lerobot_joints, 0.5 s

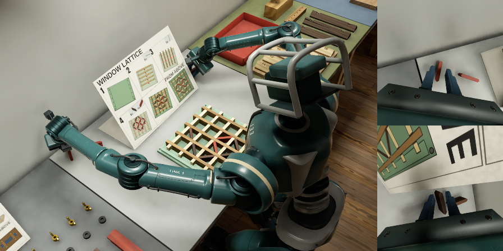R joints 103 50 -112 90 -102 54 -39, 610 -282 24, 50 3 -86, 86 -9 50, 27. L joints 95 32 -99 33 -69 68 -31, 702 348 61, 38 -21 -90, -49 -87 0, 26. Torso joints 249. Base. Camera -211 802 1161, 41 -53 -74, -80 -60 -1
{"right_j1.pos": 102.7, "right_j2.pos": 49.7, "right_j3.pos": -111.9, "right_j4.pos": 89.9, "right_j5.pos": -102.1, "right_j6.pos": 53.9, "right_j7.pos": -38.7, "right_grip.pos": 25, "left_j1.pos": 95.2, "left_j2.pos": 32.0, "left_j3.pos": -99.4, "left_j4.pos": 33.2, "left_j5.pos": -69.2, "left_j6.pos": 67.6, "left_j7.pos": -30.8, "left_grip.pos": 24, "t1.pos": 248.6, "forward.pos": 0.0, "left.pos": 0.0, "turn_left.pos": 0.0}

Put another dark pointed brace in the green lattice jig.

{"right_j1.pos": 102.5, "right_j2.pos": 49.7, "right_j3.pos": -111.9, "right_j4.pos": 89.9, "right_j5.pos": -102.2, "right_j6.pos": 53.8, "right_j7.pos": -38.7, "right_grip.pos": 0, "left_j1.pos": 95.2, "left_j2.pos": 32.0, "left_j3.pos": -99.4, "left_j4.pos": 33.2, "left_j5.pos": -69.2, "left_j6.pos": 67.6, "left_j7.pos": -30.9, "left_grip.pos": 24, "t1.pos": 248.6, "forward.pos": -0.2, "left.pos": 0.0, "turn_left.pos": 0.0}
